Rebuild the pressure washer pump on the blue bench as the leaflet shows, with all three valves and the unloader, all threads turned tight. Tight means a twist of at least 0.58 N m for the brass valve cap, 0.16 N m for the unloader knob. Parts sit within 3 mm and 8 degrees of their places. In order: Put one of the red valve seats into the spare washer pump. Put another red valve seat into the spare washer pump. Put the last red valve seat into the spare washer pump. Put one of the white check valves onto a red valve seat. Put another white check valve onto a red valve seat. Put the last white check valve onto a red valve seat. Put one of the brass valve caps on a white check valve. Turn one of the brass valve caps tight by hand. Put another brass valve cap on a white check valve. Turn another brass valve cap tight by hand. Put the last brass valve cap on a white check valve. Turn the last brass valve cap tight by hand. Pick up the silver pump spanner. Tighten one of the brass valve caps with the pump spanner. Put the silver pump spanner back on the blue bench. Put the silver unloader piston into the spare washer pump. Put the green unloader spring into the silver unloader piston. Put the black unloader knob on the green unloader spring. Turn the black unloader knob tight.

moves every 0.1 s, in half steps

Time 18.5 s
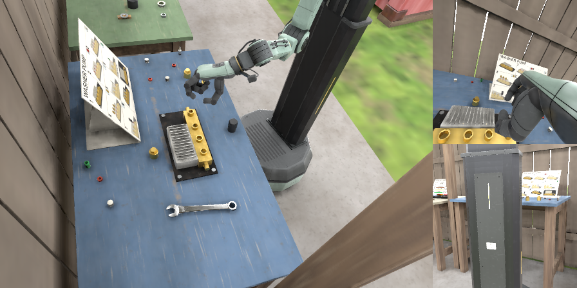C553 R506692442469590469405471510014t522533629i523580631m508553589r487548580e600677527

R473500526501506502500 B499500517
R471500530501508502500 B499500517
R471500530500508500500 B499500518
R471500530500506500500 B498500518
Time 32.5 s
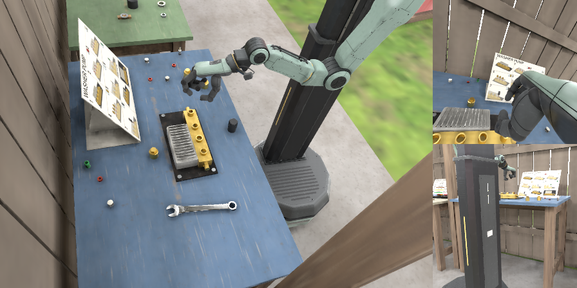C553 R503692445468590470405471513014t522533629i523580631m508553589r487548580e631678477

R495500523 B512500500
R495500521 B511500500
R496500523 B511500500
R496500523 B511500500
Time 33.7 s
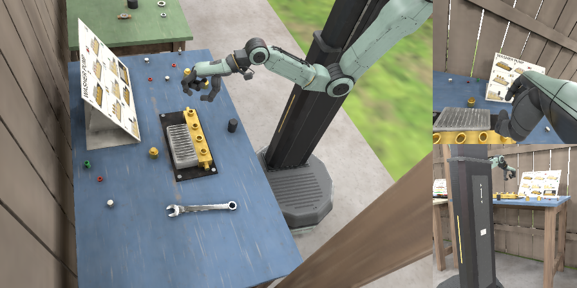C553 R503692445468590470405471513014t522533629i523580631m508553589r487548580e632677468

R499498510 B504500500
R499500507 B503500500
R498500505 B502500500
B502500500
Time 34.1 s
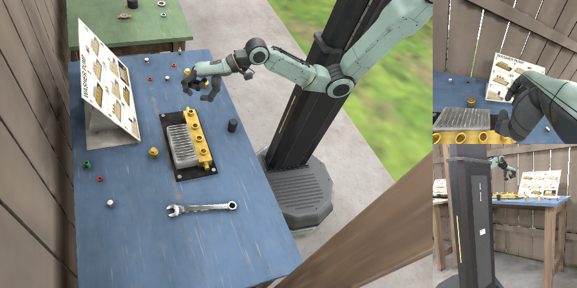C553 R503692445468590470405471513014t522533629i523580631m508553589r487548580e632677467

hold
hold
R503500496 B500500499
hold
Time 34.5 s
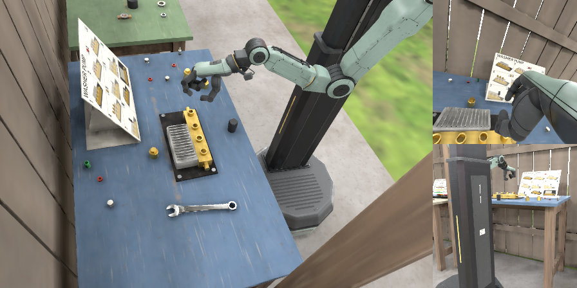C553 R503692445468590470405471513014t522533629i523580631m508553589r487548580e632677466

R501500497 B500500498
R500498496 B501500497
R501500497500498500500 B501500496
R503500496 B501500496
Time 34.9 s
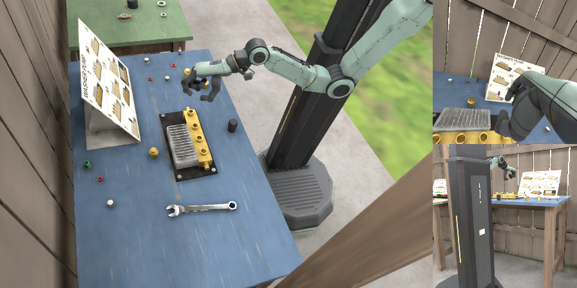C553 R503692445468590470405471513014t522533629i523580631m508553589r487548580e632677466

R503500496 B501500495
R502498495500498500500 B502500494
R502500492 B502500494
R502500492500498500500 B502500493
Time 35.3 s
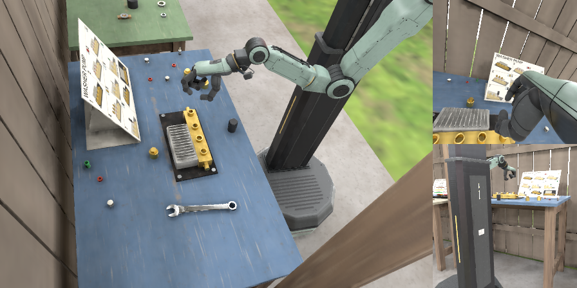C553 R503692446468590470405471513014t522533629i523580631m508553589r487548580e632677466

R504500491500498500500 B502500492
R503500489500496500500 B502500492
R503500489 B502500491
R503500489500496500500 B503500490
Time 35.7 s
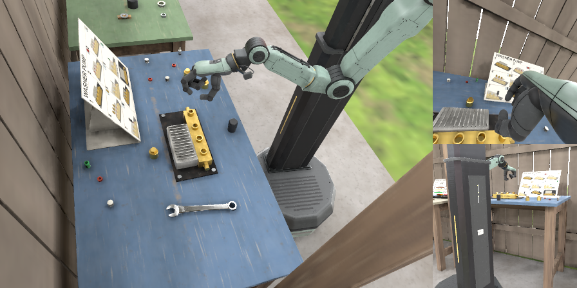C553 R503692447468590471405471514014t522533629i523580631m508553589r487548580e632677465

R504500486 B503500490
R505500484500496500500 B503500490
R506500485500496500500 B503500488
R506500485500496500500 B503500487
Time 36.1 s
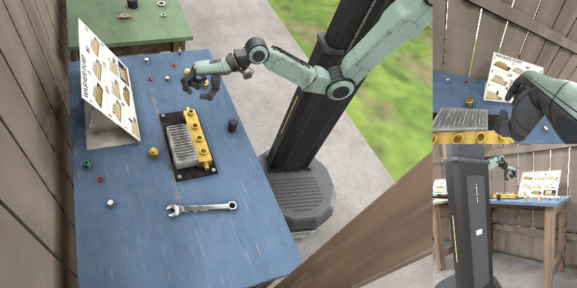C553 R503692447468590471405470514014t522533629i523580631m508553589r487548580e632677464

R505500484500496500500 B503500487
R506500481500494500500 B504500487
R506500478500494500500 B504500486
R506500478500494500500 B504500485
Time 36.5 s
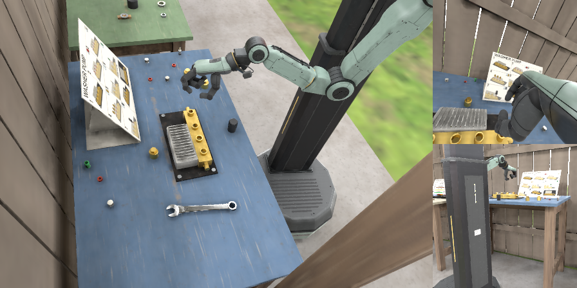C553 R502692448467590471406470514014t522533629i523580631m508553589r487548580e632678463

R506500478500494500500 B504500485
R506500478500494500500 B504500485
R506500478500494500500 B504500484
R507500476500494500500 B505500483
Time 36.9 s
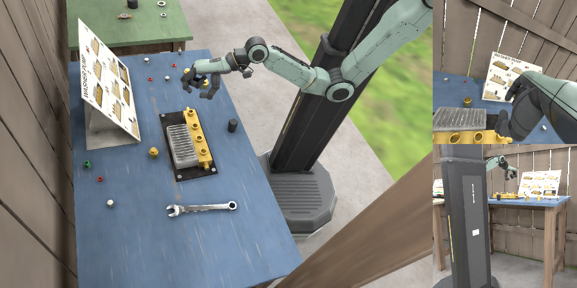C553 R502692449467590471406470514014t522533629i523580631m508553589r487548580e631678462

R507500476500494500500 B505500482
R507498476500494500500 B505500482
R508498473498494501500 B505500482
R507500471497492499500 B505500481
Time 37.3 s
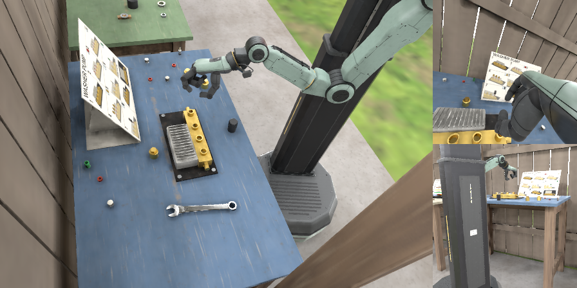C553 R502692449467590472406470516014t522533629i523580631m508553589r487548580e632678460

R507500471499492498500 B505500480
R508500473500492500500 B505500480
R509500470500492500500 B505500480
R509500467500492500500 B506500480
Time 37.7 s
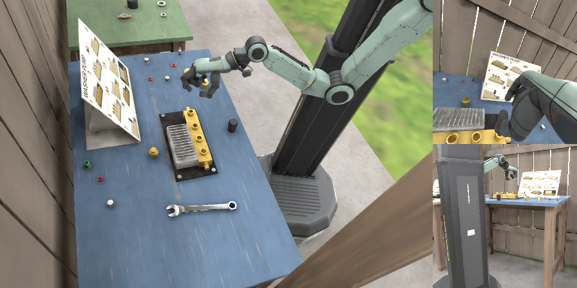C553 R502692450467590471406471516014t522533629i523580631m508553589r487548580e631678459

R509500467500492500500 B506500479
R509500467500492500500 B506500478
R509500467500492500500 B506500478
R509500467498492501500 B506500478
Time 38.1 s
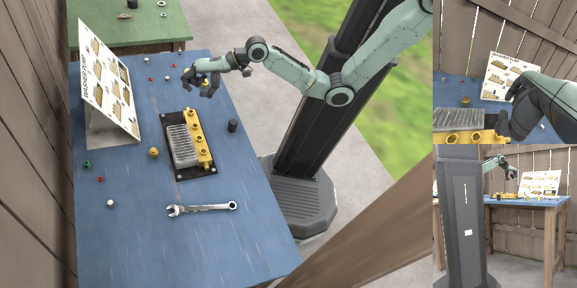C553 R502692450467590472406470516014t522533629i523580631m508553589r487548580e631679457

R509500467498490501500 B506500478
R509500466500490500500 B506500477
R510500465500490500500 B506500477
R510500465500490500500 B506500476
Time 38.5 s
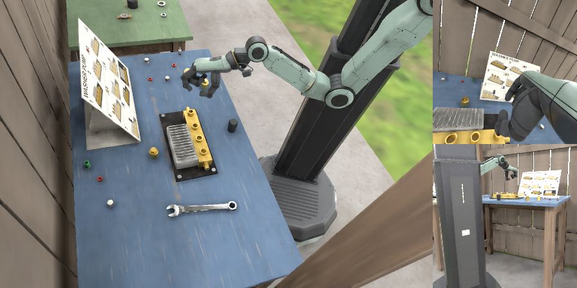C553 R502692451467590472406470516014t522533629i523580631m508553589r487548580e631679455

R510498465499492498500 B506500476
R509498463499492498500 B507500476
R511500462500490500500 B507500476
R510502460500490500500 B507500476
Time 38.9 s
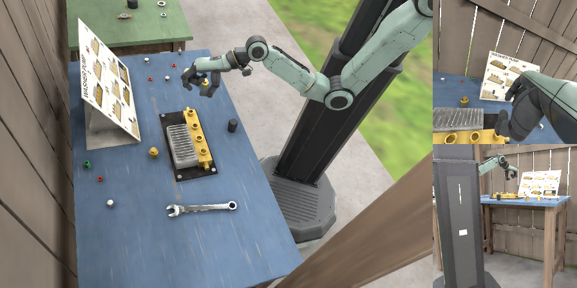C553 R503692451467590472406471516014t522533629i523580631m508553589r487548580e630679453

R511500462498490501500 B506500476
R511498462498490501500 B506500475
R509498463500490500500 B507500475
R509500463500490500500 B507500475
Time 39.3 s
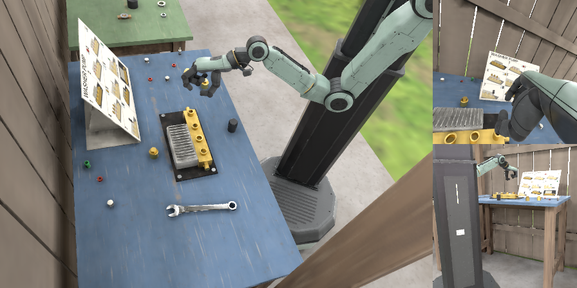C553 R503691451466590472406470517014t522533629i523580631m508553589r487548580e630680451

R510502460500490500500 B507500475
R512502459499490498500 B507500475
R512500459499490498500 B507500475
R510498460500488500500 B507500474
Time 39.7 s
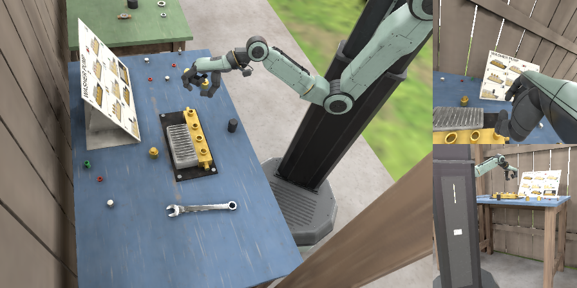C553 R503692451467590472406471517014t522533629i523580631m508553589r487548580e629680448

R509498463498488501500 B507500474
R510500460498490501500 B507500475
R511500458500490500500 B506500475
R512500459500490500500 B506500475
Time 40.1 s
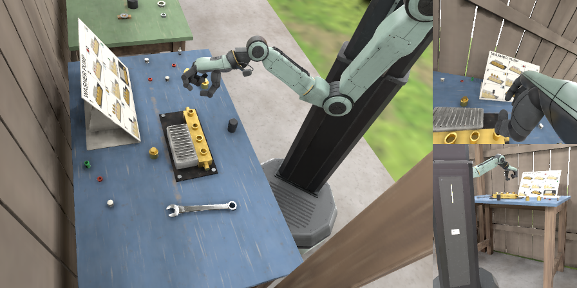C553 R503692451467590472406470517014t522533629i523580631m508553589r487548580e629680446

R511500462500490500500 B507500475
R510500460500490500500 B507500475
R509500458500490500500 B507500475
R510500460499490498500 B507500475
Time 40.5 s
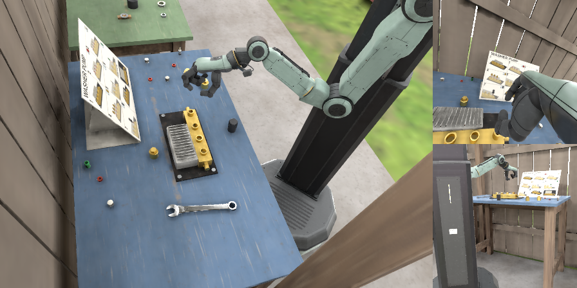C553 R503692451466590472406470517014t522533629i523580631m508553589r487548580e628681444

R511500462497490499500 B507500475
R511500462498490501500 B507500475
R510500460500490500500 B506500476
R509500458500488500500 B506500476
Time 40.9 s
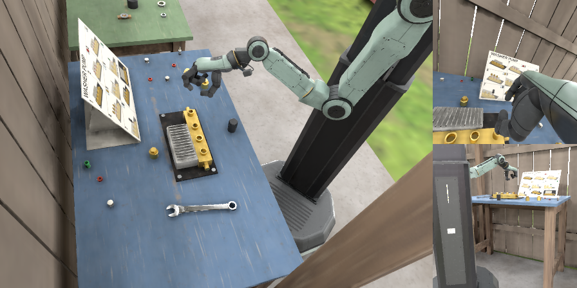C553 R503692451467590472406471517014t522533629i523580631m508553589r487548580e628681442

R510500460500490500500 B507500476
R511500462500490500500 B507500476
R509500463498490501500 B506500477
R509500463498490501500 B506500477
